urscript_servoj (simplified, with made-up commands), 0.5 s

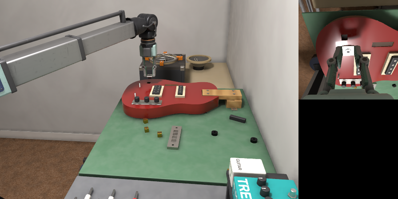R joints 34 95 226 230 0 -95 -35, 806 -511 105, -1 0 -100, 1 -100 0, 27. Torso joints 621. Base. Camera -322 -708 526, 88 16 -44, 16 -99 -5
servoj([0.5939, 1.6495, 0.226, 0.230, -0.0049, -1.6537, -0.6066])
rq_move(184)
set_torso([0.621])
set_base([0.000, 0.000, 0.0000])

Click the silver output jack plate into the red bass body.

servoj([0.5759, 1.6283, 0.229, 0.233, -0.0015, -1.6310, -0.5828])
rq_move(254)
